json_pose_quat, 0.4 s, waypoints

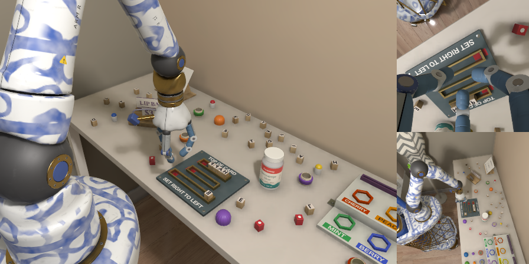R 417 -24 839, 0 -1 -100, 99 15 0, 27, tips 0 -21 147, 18 11 146, -19 11 147. Base. Camera -165 -361 1361, 75 34 -56, 42 -91 0
{"arm": {"position": [0.417, -0.024, 0.839], "rotation": [0.003, 0.652, 0.758, -0.004], "gripper": 0.027, "thumb": [0.000, -0.021, 0.147], "index": [0.018, 0.011, 0.146], "middle": [-0.019, 0.011, 0.147]}, "base": [0.000, 0.000, 0.000]}

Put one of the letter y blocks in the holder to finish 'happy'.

{"arm": {"position": [0.446, 0.117, 0.866], "rotation": [0.000, 0.652, 0.758, -0.003]}}
